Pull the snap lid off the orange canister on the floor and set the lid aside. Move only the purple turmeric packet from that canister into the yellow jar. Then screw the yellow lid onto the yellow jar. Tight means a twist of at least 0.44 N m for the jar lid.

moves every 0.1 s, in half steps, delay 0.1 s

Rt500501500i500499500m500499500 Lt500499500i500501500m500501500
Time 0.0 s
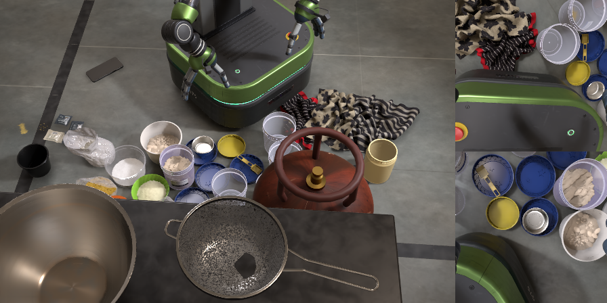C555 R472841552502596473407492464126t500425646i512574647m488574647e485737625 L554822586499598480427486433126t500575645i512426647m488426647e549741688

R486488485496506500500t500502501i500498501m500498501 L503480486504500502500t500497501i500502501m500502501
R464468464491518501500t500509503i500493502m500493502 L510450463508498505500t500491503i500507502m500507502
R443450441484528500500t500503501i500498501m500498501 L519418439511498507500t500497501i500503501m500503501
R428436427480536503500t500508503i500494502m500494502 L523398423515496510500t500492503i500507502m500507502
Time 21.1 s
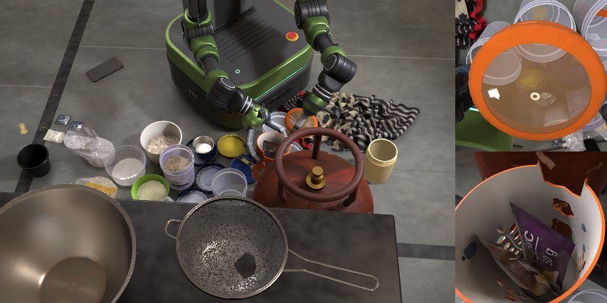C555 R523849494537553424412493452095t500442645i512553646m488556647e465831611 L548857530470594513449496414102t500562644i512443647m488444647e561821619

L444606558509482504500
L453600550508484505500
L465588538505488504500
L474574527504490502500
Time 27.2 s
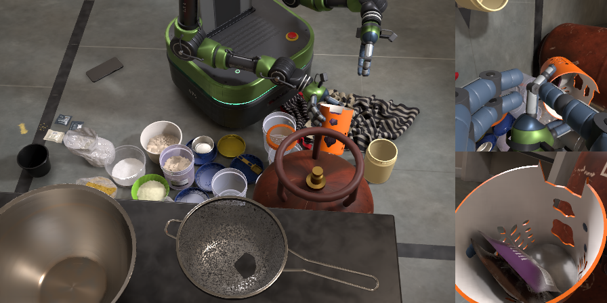C555 R576843522543501410418460460096t500442645i512554646m488556647e458832598 L601828558487571431488430430012t500515645i512485647m488486647e553833666

R600486561465490500500 Lm500498501
R577488547472492501500 L500498500t500507503
R556492534479494501500 L499500498
R533494520 L496506486
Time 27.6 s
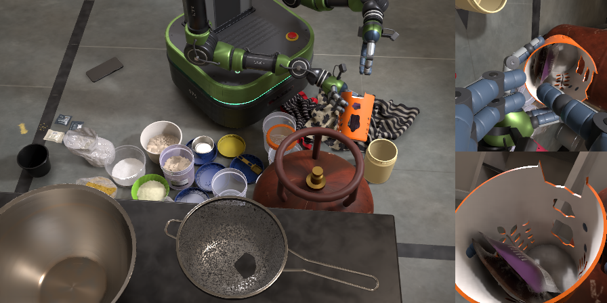C555 R593840532547484413420452465096t500442645i512554647m488556647e469833594 L601828558487571430488429430010t500514645i512487646m488487646e553833666

L495514473m500499500
L492522460
L492526456
L492524456
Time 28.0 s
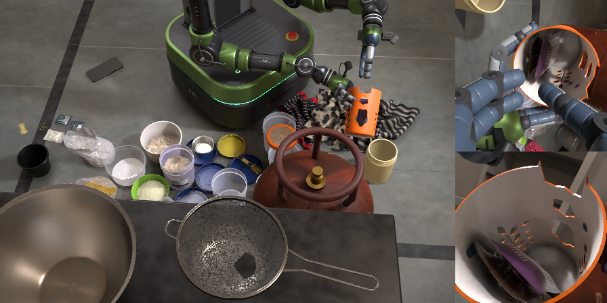C555 R597840534548480415420449467096t500442645i512554647m488556647e472833593 L601830554487571430488429430012t500515646i512486646m488486647e555833664

L492522460
L495516468
L495512477
R498498501
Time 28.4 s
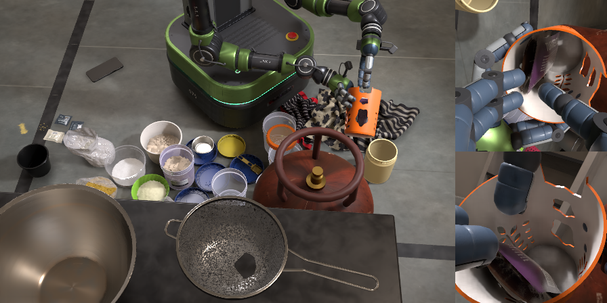C555 R597840534549480415421449467096t500442645i512554647m488556647e472833593 L600833549487571430488429430012t500515646i512486646m488486647e556833663

hold
hold
hold
hold
hold
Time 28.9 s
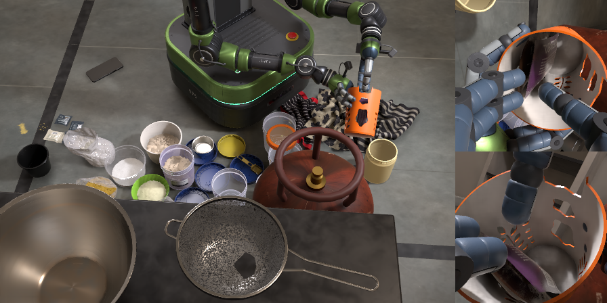C555 R597840535549480415420449467096t500442645i512554647m488556647e472833593 L599835547487571430488429430012t500515646i512486646m488486647e556833662

hold
L499500498501500497500
L499502494
L499502491502502496500
L498504489502502496500
L497504488504504495500
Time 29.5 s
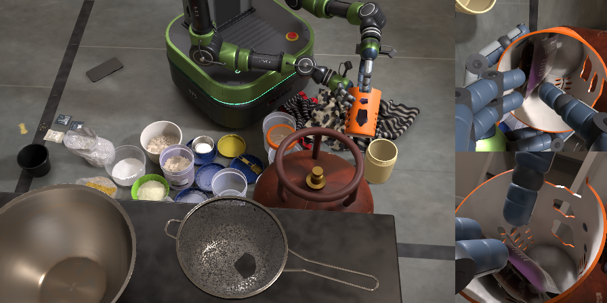C555 R597840535549480415421449467096t500442645i512554647m488556647e472833593 L599835546488571431487430430012t500515646i512486646m488486647e557833661

L497504488
L499504487502502496500
L499504487502502496500
L499504487504502495500
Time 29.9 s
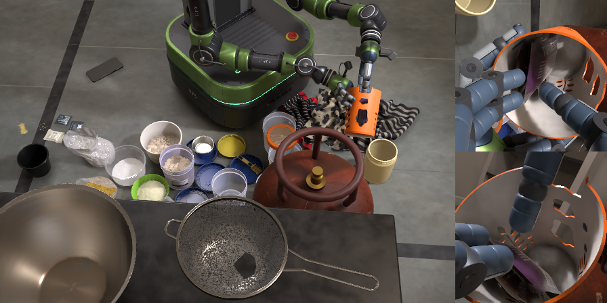C555 R597840535549480415420449467096t500442645i512554647m488556647e472833593 L599836544488573432485431429012t500515646i512486646m488486647e558833660

L497504488504504495500
L497504488
L498504489502502496500
L499504491
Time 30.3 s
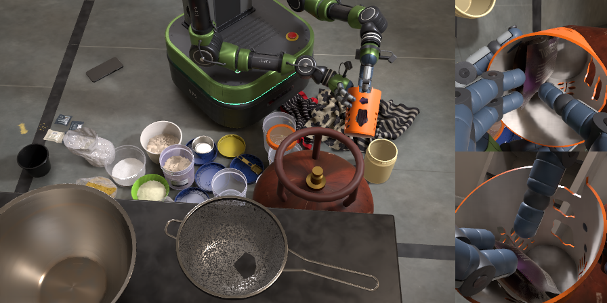C555 R597840535549480415420449467096t500442645i512554647m488556647e472833593 L599837542489574434482433428012t500515646i512486646m488486647e559832658

L499502494
L499502494
hold
L498502497
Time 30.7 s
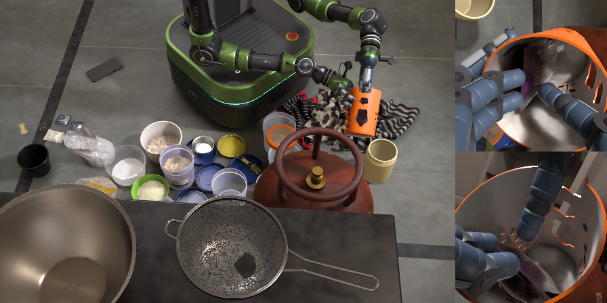C555 R597840535549480415420449467096t500442645i512554647m488556647e472833593 L599838541490575434481434428012t500515646i512486646m488486647e560832657

L498502497
L498502497
L500502496
L500502496
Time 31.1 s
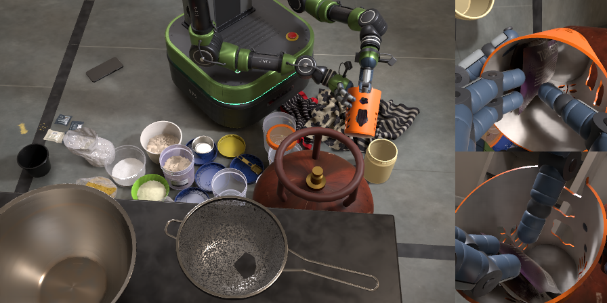C555 R597840534549480415421449467096t500442645i512554646m488556647e472833593 L599838540490575434481434428012t500515646i512486646m488486647e560832657

hold
L498500497
hold
hold
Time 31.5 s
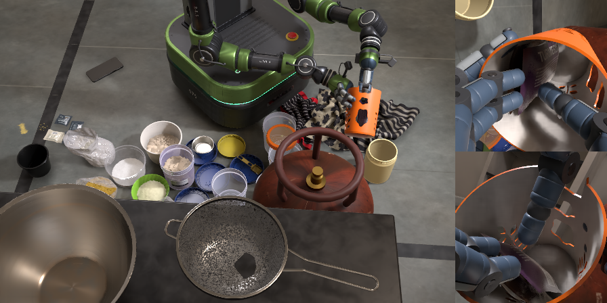C555 R597840534549480415421449467096t500442645i512554646m488556647e472833593 L599838540490575434481434427013t500515646i512486647m488486647e560832657

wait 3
L498496497
L497494495
L497490495493502500500
L498490497485502502500
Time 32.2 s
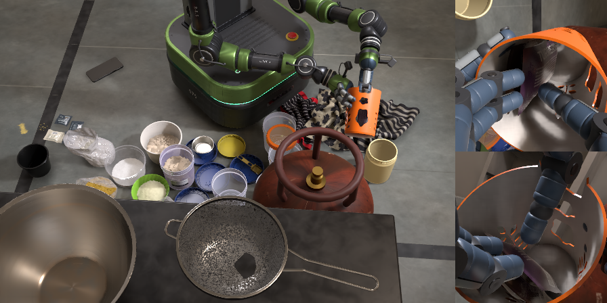C555 R597840534549480415421449467096t500443645i512554646m488556647e472833593 L598838539490574434481433428013t500515646i512486647m488486647e560832656

L499492498475502506500
L499492498469502507500
L500492500463502508500
L500494500460502508500i500501500
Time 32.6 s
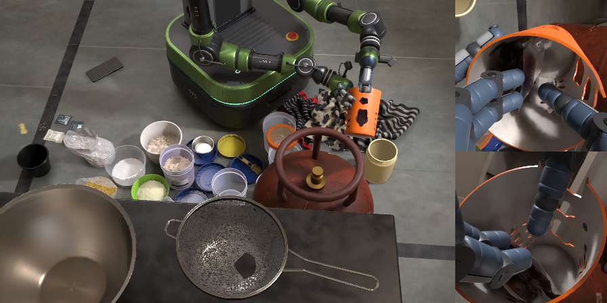C555 R597840534549480415421449467096t500442645i512554647m488556647e472833593 L598836539486564424483423439012t500515646i512486647m488486646e558832659

L500494500460500508500
L500494500460500508500
L501494497465500507500
L501496497471500506500
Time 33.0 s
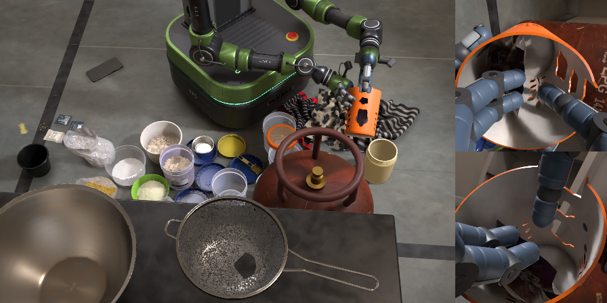C555 R597840534549480415421449467096t500442645i512554647m488556647e472833593 L598835538483546413486411456012t500515646i512487646m488486646e556833662

L500500496
L498502492i500499501m500500501
L497504490497500499500
L497504488502500499500
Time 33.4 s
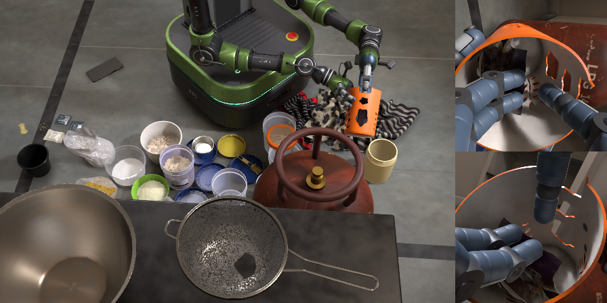C555 R597840534549480415420449467096t500442645i512554647m488556647e472833593 L598835537482539410488408463012t500515646i512486647m488486647e556833662

L498504489
L498504492503500498500
Li500501499m500500499
L498500497
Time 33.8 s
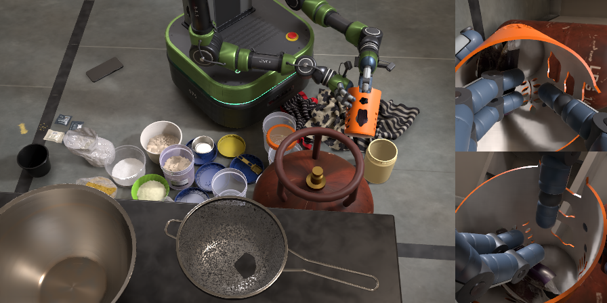C555 R597840534549480415420449467096t500442645i512554647m488556647e472833593 L598836536483540410487409462012t500515646i512485647m488486647e557833661

hold
hold
Li500499500
hold
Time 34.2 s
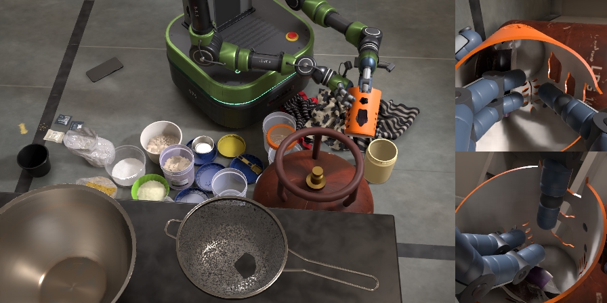C555 R597840535549480415421449467096t500442645i512554647m488556647e472833593 L597836536483541410487409461012t500515646i512487646m488486646e557833661

L500500500503500501500
L499502503509500499500
L499504503518500496500
L500504504527498495500
L501506506531498493500
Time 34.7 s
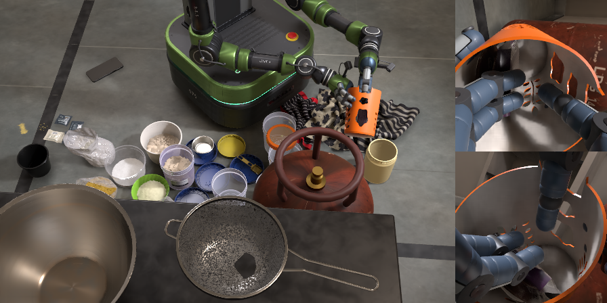C555 R597840535549480415421449467096t500442645i512554647m488556647e472833593 L598836536483544412486410458012t500515646i512486646m488486646e557833661

L503506510534498494500
L502506511534498494500i500499501
L502506511531498493500m500499501
L502504511526498493500
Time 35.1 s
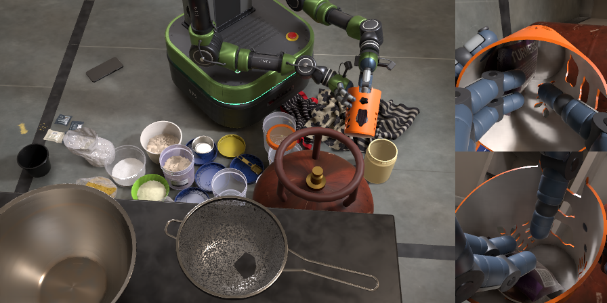C555 R597840535549480415421449467096t500442645i512554647m488556647e472833593 L598838537486561422483421441011t500515646i512487646m488487646e558832659

L502504508i500498501m500498501
hold
L501502502504500500500
Li500497501m500497501
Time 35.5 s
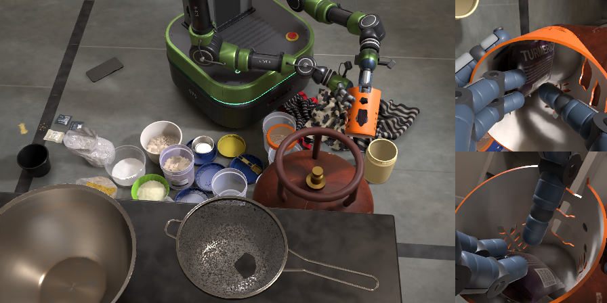C555 R597840534549480415421449467096t500442645i512554646m488556647e472833593 L598839539488568428482427434011t500515646i512487647m488487646e559832658

hold
Li500498500
hold
hold
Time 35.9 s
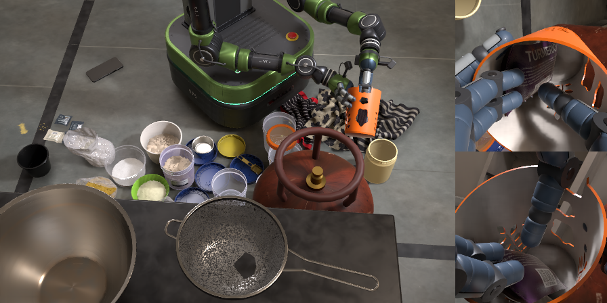C555 R597840534549480415421449467096t500442645i512554646m488556647e472833593 L598839539488569428482428433013t500515646i512485647m488485647e559832658

hold
hold
Lm500499500
Lm500500499
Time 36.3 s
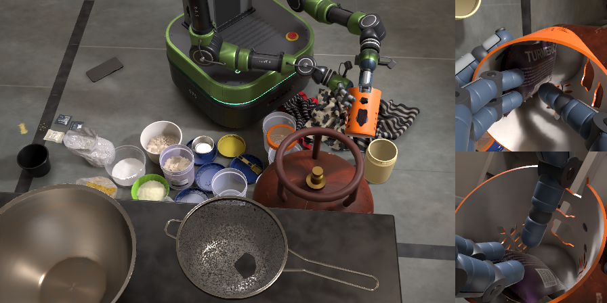C555 R597840535549480415421449467096t500442645i512554646m488556647e472833593 L598839539488569428482428433013t500515646i512485647m488485647e559832658

Lm500501500
Li500500501
Li500500501
Li500501500
Li500500499
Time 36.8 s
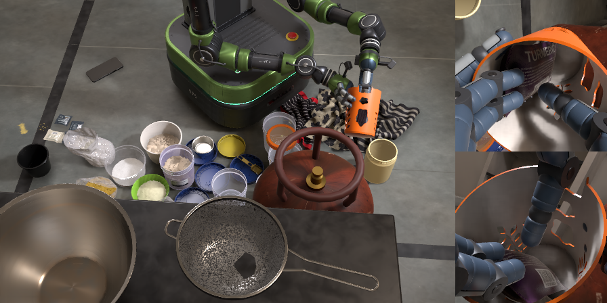C555 R597840534549480415421449467096t500442645i512554646m488556647e472833593 L598839539488569428482428433012t500515646i512485647m488486647e559832658

Lm500499500
hold
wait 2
Li500500501
hold
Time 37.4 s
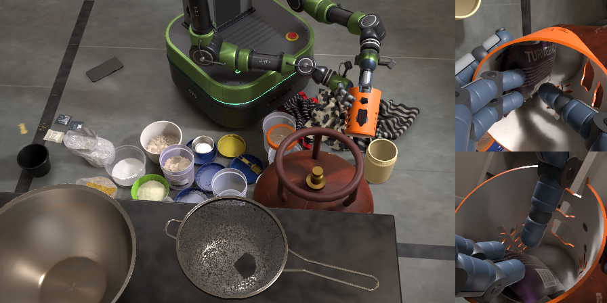C555 R597840535549480415420449467096t500442645i512554646m488556647e472833593 L598839539488569428482428433012t500515646i512486647m488486647e559832658

L499492503
L500488507
L501484513502500499500
L501482518504500500500
L503484520506500499500
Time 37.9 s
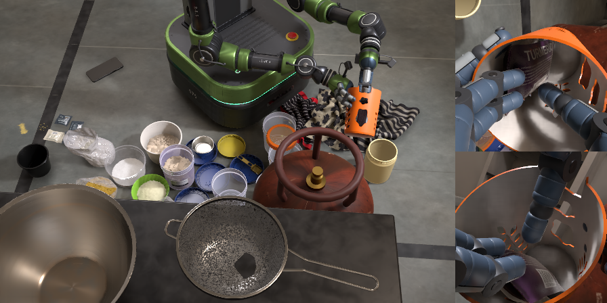C555 R597840535549480415420449467096t500442645i512554647m488556647e472833593 L599838540488569429482428433012t500515646i512486647m488486647e559832659

L503488517506500499500
L502492511506500499500
hold
L499496503
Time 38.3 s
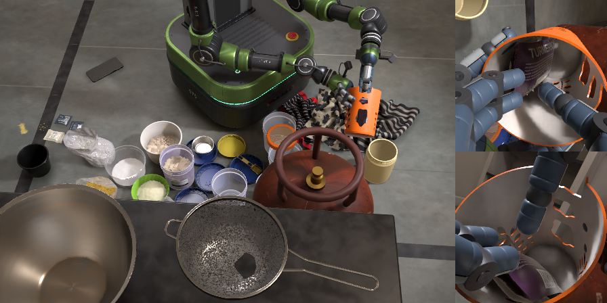C555 R597840535549480415420449467096t500442645i512554647m488556647e472833593 L599836542488572431481430431013t500515646i512486647m488485647e559832659

hold
hold
hold
hold
hold
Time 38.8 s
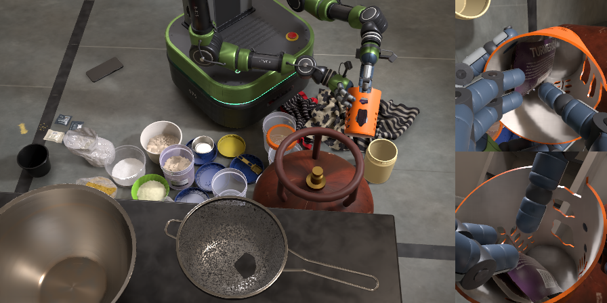C555 R597840535549480415420449467096t500442645i512554647m488556647e472833593 L599836542488572432481431430013t500515646i512486647m488485647e559832659

hold
hold
hold
hold
hold
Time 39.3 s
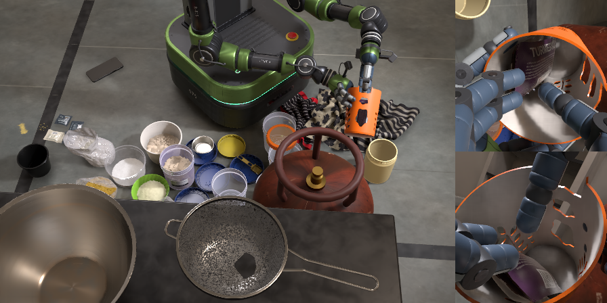C555 R597840535549480415420449467096t500442645i512554647m488556647e472833593 L599836542488572432481431430013t500515646i512486647m488485647e559832659

hold
hold
hold
hold
hold
